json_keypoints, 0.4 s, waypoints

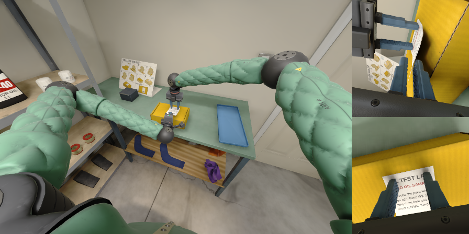R 802 241 927, 0 0 -100, 0 -100 0, 40. L 700 239 940, 96 21 -17, -18 0 -98, 10. Base. Head 17 41. Camera 143 29 1450, 71 22 -67, 29 -96 0
{"right": {"points": [802.0, 240.7, 1047.5, 801.8, 270.5, 927.5, 802.0, 210.9, 927.5]}, "left": {"points": [584.2, 213.1, 960.6, 696.9, 238.6, 925.0, 702.2, 238.7, 954.8]}, "base": [0.0, 0.0, 0.000], "head": [0.299, 0.721]}

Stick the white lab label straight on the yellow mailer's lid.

{"right": {"points": [802.2, 241.1, 1042.4, 801.7, 271.3, 922.5, 801.9, 211.7, 922.3]}, "left": {"points": [560.8, 213.3, 962.8, 673.5, 239.0, 927.4, 678.9, 238.9, 957.2]}}
